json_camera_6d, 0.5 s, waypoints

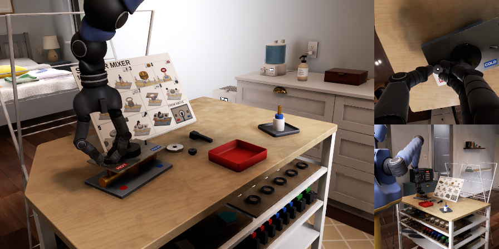R -201 75 797, 5 94 35, 86 -22 46, 11, tips 0 -18 176, 15 17 178, -15 15 177. Camera 420, -4 -94 -33
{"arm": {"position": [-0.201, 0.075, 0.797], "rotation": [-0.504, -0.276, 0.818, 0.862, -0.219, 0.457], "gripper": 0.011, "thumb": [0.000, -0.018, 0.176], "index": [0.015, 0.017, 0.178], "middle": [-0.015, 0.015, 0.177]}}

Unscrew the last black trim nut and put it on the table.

{"arm": {"position": [-0.199, 0.075, 0.795], "rotation": [-0.997, 0.002, 0.079, 0.073, -0.359, 0.930], "gripper": 0.000, "thumb": [0.000, 0.000, 0.168], "index": [0.015, 0.003, 0.172], "middle": [-0.015, 0.003, 0.172]}}
